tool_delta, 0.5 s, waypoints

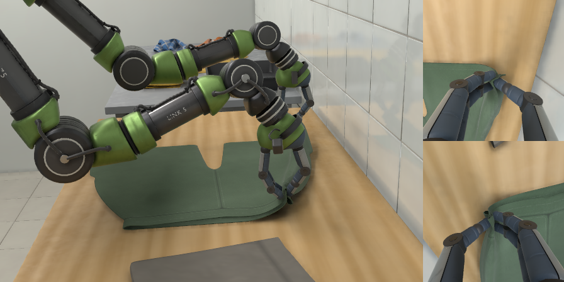R 119 447 1042, 2 100 0, -99 2 10, 1, tips 0 -12 145, 12 6 147, -12 6 146. L 201 431 1483, 3 100 0, 100 -3 -2, 0, tips 0 8 143, 12 -5 145, -12 -6 146. Base. Camera 500, -1 31 95, 100 5 0

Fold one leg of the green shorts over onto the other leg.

R500502497500500500499t500526486i500479489m500480490 L501498496500500500500t500480489i500517491m500520490 B500500500
